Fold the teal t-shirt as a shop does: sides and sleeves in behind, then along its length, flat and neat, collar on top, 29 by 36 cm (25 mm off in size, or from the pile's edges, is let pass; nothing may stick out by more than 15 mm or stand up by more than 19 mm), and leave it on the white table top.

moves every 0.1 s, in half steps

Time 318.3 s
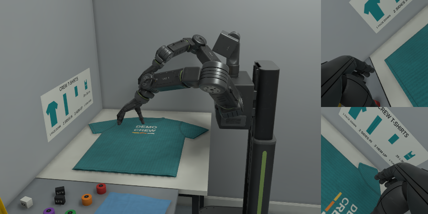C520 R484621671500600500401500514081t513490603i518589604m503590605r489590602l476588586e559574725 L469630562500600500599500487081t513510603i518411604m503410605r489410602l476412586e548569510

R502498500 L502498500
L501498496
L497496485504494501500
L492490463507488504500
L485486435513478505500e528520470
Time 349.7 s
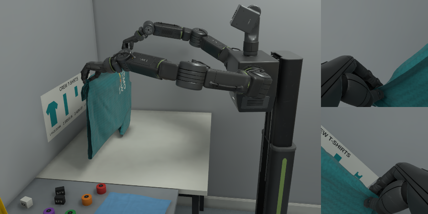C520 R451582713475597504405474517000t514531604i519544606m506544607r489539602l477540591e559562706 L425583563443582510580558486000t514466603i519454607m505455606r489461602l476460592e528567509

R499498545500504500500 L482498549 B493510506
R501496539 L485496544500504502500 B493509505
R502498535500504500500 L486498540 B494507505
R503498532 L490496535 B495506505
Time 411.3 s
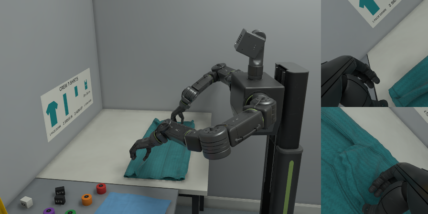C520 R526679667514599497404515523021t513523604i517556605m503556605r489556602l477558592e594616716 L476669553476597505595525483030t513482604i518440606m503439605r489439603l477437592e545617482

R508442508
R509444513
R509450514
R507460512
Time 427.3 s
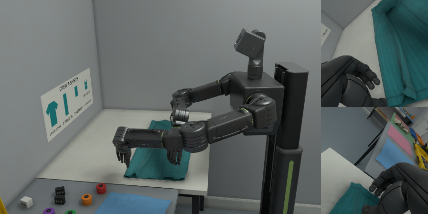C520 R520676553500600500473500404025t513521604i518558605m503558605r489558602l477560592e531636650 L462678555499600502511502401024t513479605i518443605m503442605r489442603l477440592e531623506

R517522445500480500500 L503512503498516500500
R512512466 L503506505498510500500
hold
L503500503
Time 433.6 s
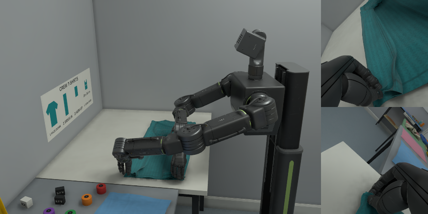C520 R522691547500600500482500402000t513538601i515549605m503547603r489544602l477546592e533644644 L462690557500600501504501400000t512465604i517455605m504455606r489461602l477460592e529630515

R502494507i501481492 L502496500
R503484513r500499500 L503486503
R504472517m501493498e494482517 L504474507
R507460524498502500500t503522487l500499500e493478527 L506462516502498500500
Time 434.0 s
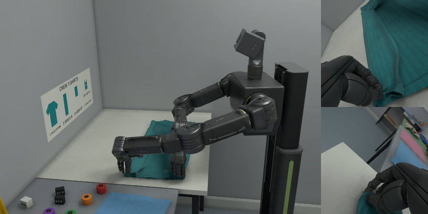C520 R522688549500600500482500402000t515540601i523547605m504546604r489543602l476545592e533643646 L462688557500600500504500400000t512464604i517455605m504455606r489461602l477460592e529628514

R509454531496504501500t502522487m500493497r500499500e495476536 L510452525
R510454535496506501500m500493497e498480541 L511452531504498501500
R510458535496506501500r500499500 L512458536504498501500
R509466533498506500500i493482492l501499500 L510466533
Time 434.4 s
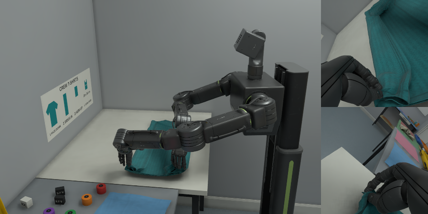C520 R523681554499600498479498402000t514541601i523547605m503545604r489542602l476544592e532639652 L463681562499600502505502400000t512464604i517455605m504455606r489461602l477460592e529625511

R506474526498504500500t503522487r500499500 L509474529502498500500
R506484518 L507482520502498500500
R505492512500502500500i496480492m501493497
Ri496480491
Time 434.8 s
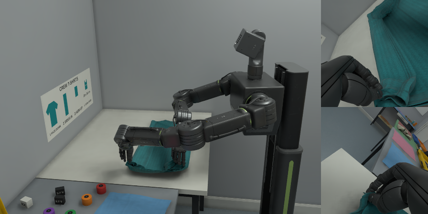C520 R523679557499600497477497403000t512541601i519549606m503545604r489542602l477543592e533638655 L464679565499600503506503400000t512464604i517455605m504455606r489461602l477460592e529623511

Rt504522486i497479491r500499500l500499500
Rt504523486i497479490
R502500500t504523486
hold
Rm501493496
hold
hold
R502500500
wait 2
R504492507 L502492507502500500500
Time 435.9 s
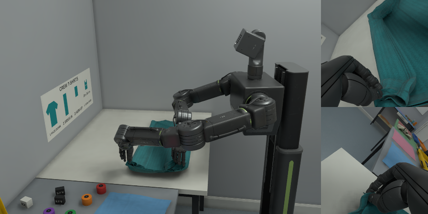C520 R523679557499600497477497403000t512541601i519549606m503545604r489541602l477542592e533638655 L464679565499600503506503400000t512464604i517455605m504455606r489461602l477460592e529623511

R506486516 L505484515
R510474527 L506474526504498499500
R511464538500502500500 L510464537506498499500
R513454548 L511454548508496500500
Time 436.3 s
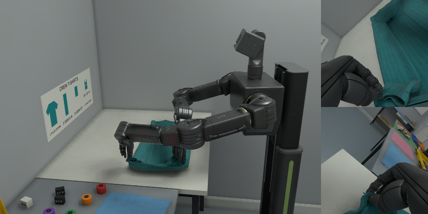C520 R525675561499600497476497403000t512541601i519549606m503545604r489541602l477542592e533637659 L464675570500600506507506400000t512464604i517455605m504455606r489461602l477460592e529622511

R515446557502504500500 L512446554510496500500
R518442562 L512442561510496500500e492476515
R518440564 L514438563
R517438566 L514438563508498502500
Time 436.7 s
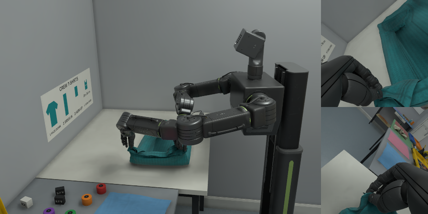C520 R527666571499600498475498403000t512541601i519549606m503545604r489541602l477542592e534632667 L466666579499599510508510401000t512464604i517455605m504455606r489461602l477460592e528619512

R518438564502500499500 L514436563508500502500
R518438564 L514438563508500500500
R518438564 L516436563506500499500
R518438564 L516436563506500499500
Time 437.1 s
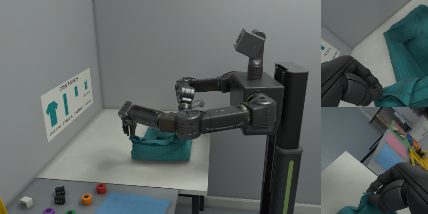C520 R529657580499600499475498403000t512541601i519549606m503545604r489541602l477542592e537626677 L467657588499599514509514401000t512464604i517455605m504455606r489461602l477460592e527615516

R518438564 L516436563506500501500
R518436562502500499500 L516436563508500502500
R516438561 L514438561
R516442555 L514442555506500499500e498470534
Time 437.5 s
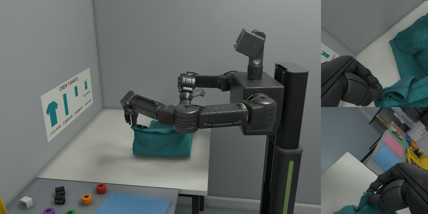C520 R531646591500600499475499403000t512541601i519549606m503545604r489541602l477542592e542620686 L469646600498598517508517402000t512464604i517455605m504455606r489461602l477460592e526611521

R513448548 L513448548506500499500
R511458540 L511458540
R509468529 L509468529504500501500
R506480516 L506480518
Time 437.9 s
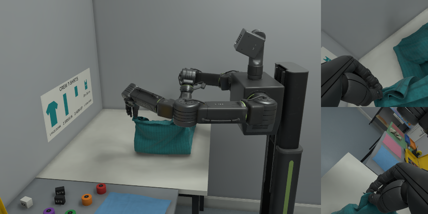C520 R532639598500600499475499403000t512541601i519549606m503545604r489541602l477542592e546616691 L470639606498598520508520402000t512464604i517455605m504455606r489461602l477460592e525606525

hold
hold
hold
hold
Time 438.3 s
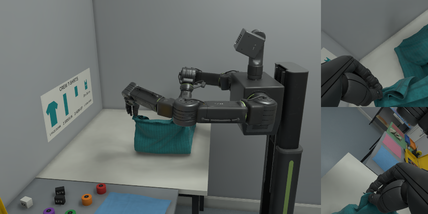C520 R532639598500600500475500403000t512541601i519549606m503545604r489541602l477542592e547615692 L470639607498598520509520402000t512464604i517455605m504455606r489461602l477460592e525606526

hold
hold
L503498497
hold
L503498497
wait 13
L503498497
L503498495 B500500499
R501500496500498500500 L502498492500498500500 B500500498
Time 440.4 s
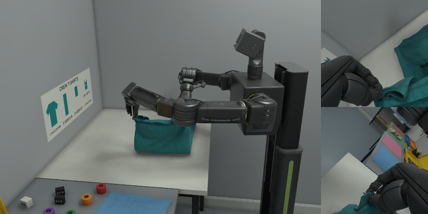C520 R532639599500600500475500403000t512541601i519549606m503545604r489541602l477542592e547615692 L470639607498598520508520402000t512464604i517455605m504455606r489461602l477460592e525606525

R501500494 L502498490 B500500496
R502500492 L501498488 B500500495
R500498490502498500500 L500498484500498500500 B500500494
R501498488502496500500 L499498479500496500500 B500500493
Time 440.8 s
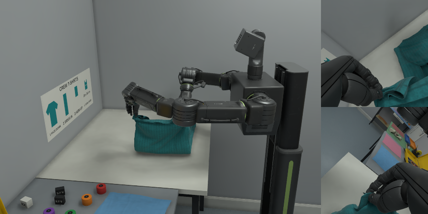C520 R532639599500600500474500403000t512541601i519549606m503545604r489541602l477542592e548616692 L470639607498598520508520402000t512464604i517455605m504455606r489461602l477460592e524606525

R499498485500496500500 L500500475 B500500492
R500498484500494500500 L498500473500494500500 B500500491
R500498484 L499498471500494500500 B500500490
R500498482500494500500e487494487 L497498468500494500500 B500500489
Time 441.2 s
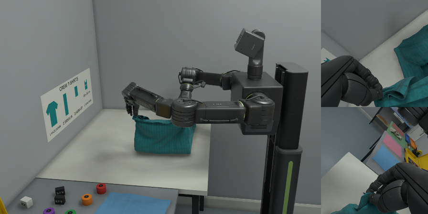C520 R532639599500600500474500403000t512542601i519549606m503545604r489541602l477542592e548616692 L470639607498598520508520402000t512464604i517455605m504455606r489461602l477460592e523606524

R499500479500494502500 L498498467500494500500 B500500488
R499500477500492502500 L499498463500494500500 B500500487
R500500475500492500500 L497498460500492500500 B500500486
R498498475500492500500 L496498456500492500500 B500500485
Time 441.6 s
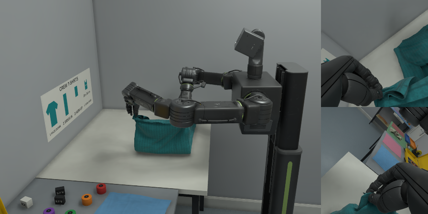C520 R532639599500600500474500403000t512542601i519549606m503545604r489541602l477542592e550615692 L470639608499598520508520402000t512464604i517455605m504455606r489461602l477460592e522606523

R498498473500492500500 L495498453500490500500e510494459 B500500484
R499498471500490500500 L495498452500490500500 B500500483
R499498471500490500500 L496498450500490500500 B500500482
R499498469500490500500 L496500448500490500500 B500500481
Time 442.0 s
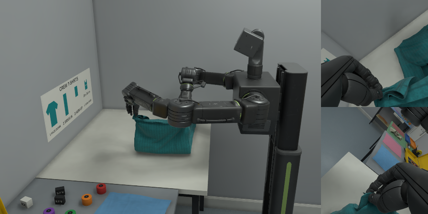C520 R533639599500600500474500403000t512542601i519549606m503545604r489541602l477542592e552615692 L470639608498598520508520402000t512464604i517455605m504455606r489461602l477460592e520605521

R497498468500490502500 L495500445500490500500 B500500480
R498500467500490502500 L494498441500490500500 B500500480
R498500465500488500500 L494498441500490500500 B500500480
R496500464500488500500 L494498439500490500500 B500500479
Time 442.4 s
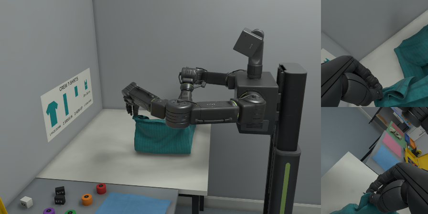C520 R533639599500600500474500403000t512542601i519549606m503545604r489541602l477542592e555615691 L470639608498598520508520402000t512464604i517455605m504455606r489461602l477460592e517605519

R497498462500488500500 L495498437500488500500e514498450 B500500478
R497498462500488500500 L495498435500488500500e517494446 B500500477
R497498462500488500500 L495498435500488500500 B500500477
R497500462500488500500 L494498433500488500500 B500500477
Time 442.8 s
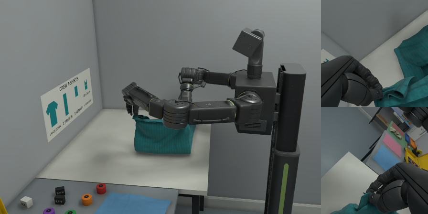C520 R533639599500600500474500403000t512542601i519549606m503545604r489541602l477542592e557615690 L470639608498598520507521402000t512464604i517455605m504455606r489461602l477460592e515605518

R497500460500488502500 L494498433498486500500 B500500476
R497498460500488502500 L494500433498486500500 B500500475
R497498460498486501500 L492500432500486500500 B500500475
R497498460498486500500 L492498430500486500500 B500500476
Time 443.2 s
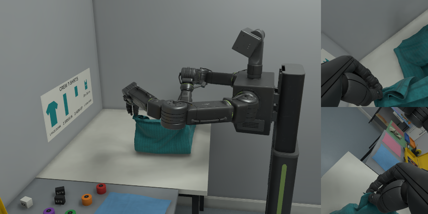C520 R533639600500600500473500404000t512542601i519549606m503545604r489541602l477542592e561615689 L470639608498598520508520402000t512464604i517455605m504455606r489461602l477460592e513605516

R498500458500486500500 L492498430500486500500 B500500476
R496500458500486500500 L493498428500488500500e523494446 B500500475
R498500458500486500500 L493498428500486500500e523498446 B500500475
R497498460500486500500 L495498429500486500500e523498448 B500500475
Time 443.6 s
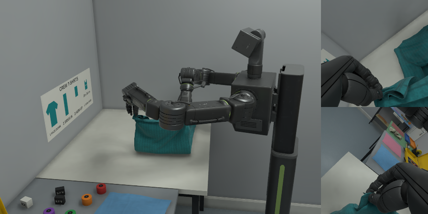C520 R532639599500600500474500403000t512542601i519549606m503545604r489541602l477542592e564616688 L470639608498598520507521402000t512464604i517455605m504455606r489461602l477460592e512605515

R497498460500486502500 L495498429498486500500 B500500475
R497498460500486502500 L494498431498486500500 B500500475
R497498460500486502500 L494498431500488500500 B500500475
R497498460500488500500 L494498431500488500500 B500500475
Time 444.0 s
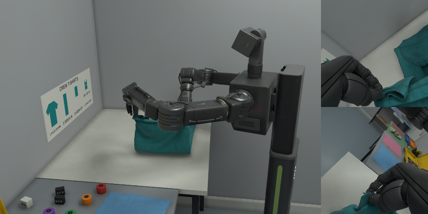C520 R532639599500600500474500403000t512542601i519549606m503545604r489541602l477542592e568615686 L470639608498598520508520402000t512464604i517455605m504455606r489461602l477460592e510605514

R497498460500488500500 L494498431500488500500 B500500476
R497498460500488500500 L494498433498486500500 B500500477
R497500460500486502500 L494498433498486500500 B500500477
R497500460500486502500 L493498435500486500500 B500500477
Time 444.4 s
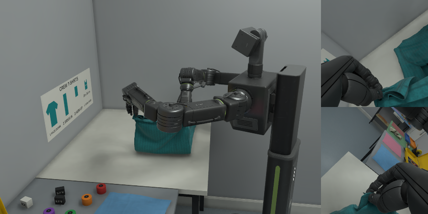C520 R532639599500600501474500403000t512542601i519549606m503545604r489541602l477542592e571615684 L470639608498598520508520402000t512464604i517455605m504455606r489461602l477460592e510606514

R499500463498488500500e478492470 L493498435500488500500 B500500477
R498498465498488500500e478494470 L495500437500488500500e527502455 B500500477
R498498465500488500500 L494498439500488500500 B500500478
R498498467500488500500 L494498441500488500500 B500500479
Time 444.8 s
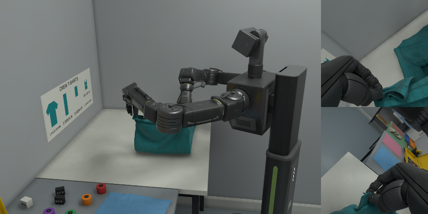C520 R532639599500600500474500403000t512542601i519549606m503545604r489541602l477542592e574614683 L470639608498598520508520402000t512464604i517455605m504455606r489461602l477460592e509607514

R498500465500490500500 L496498441500490500500 B500500480
R498498467500490502500 L495498443500490500500 B500500481
R499498469500490502500 L495498445500490500500 B500500482
R499498471500490502500 L496498448498490500500 B500500482
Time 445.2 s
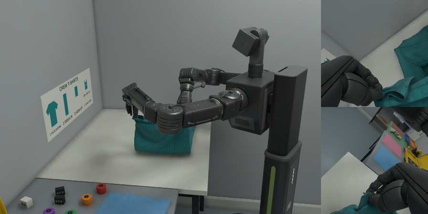C520 R532639599500600500474500403000t512542601i519549606m503545604r489541602l477542592e577614681 L470639608499598521508521402000t512464604i517455605m504455606r489461602l477460592e510608513

R499498471500490500500 L498498450498490500500 B500500482
R498498473500490500500 L497498454500490502500 B500500483
R498498473500492500500 L496498456500492502500 B500500485
R500498475500492500500 L496498458500492500500 B500500486
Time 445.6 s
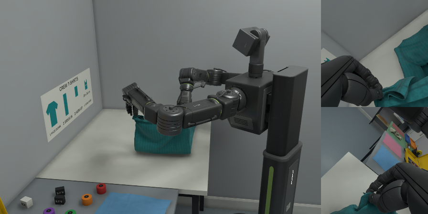C520 R532639599500600500475500403000t512542601i519549606m503545604r489541602l477542592e579614679 L470639608498598520508520402000t512464604i517455605m504455606r489461602l477460592e510609513

R499500477500494500500 L497498460500492500500 B500500487
R501500480500492502500 L498498465500492500500 B500500488
R501498480 L498498467 B500500489
R500498482500494500500 L499498469500494500500 B500500489
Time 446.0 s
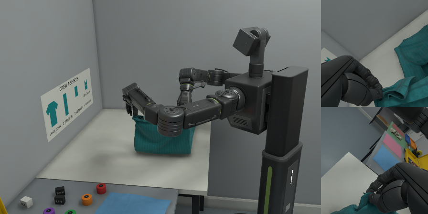C520 R532639599500600500475500403000t512542601i519549606m503545604r489541602l477542592e580614678 L470639607498598520508520402000t512464604i517455605m504455606r489461602l477460592e510610513

R502498484500494500500 L499498471 B500500490
R501498486 L500498475500496500500 B500500492
R501498488500496500500 L499498477500496500500 B500500493
R501498488 L500498482500496500500 B500500494
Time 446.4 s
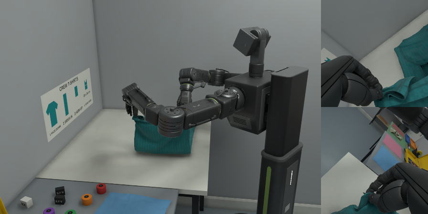C520 R532639599500600500475500403000t512542601i519549606m503545604r489541602l477542592e581614677 L470639607498598520508520402000t512464604i517455605m504455606r489461602l477460592e511611514

R502498490500496500500 L501498486 B500500495
L501498488 B500500497
R503500497 L502498492500498500500 B500500498
R503500497 L503498495
